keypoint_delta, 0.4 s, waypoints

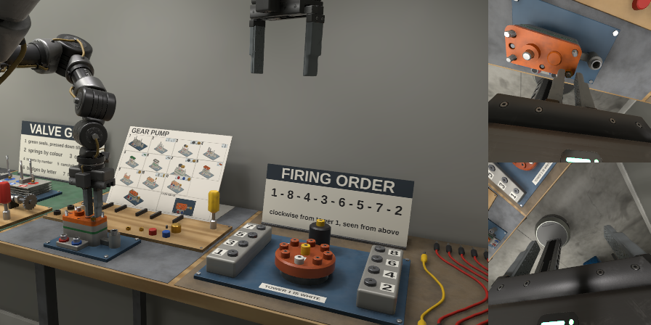R 58 -2 680, 0 100 0, 61 0 -79, 110. L -388 388 1089, 0 100 0, 94 0 -34, 17. Camera 484, 1 22 98, 100 -3 0

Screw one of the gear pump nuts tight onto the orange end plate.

R500500501 L499501500496499534504499467
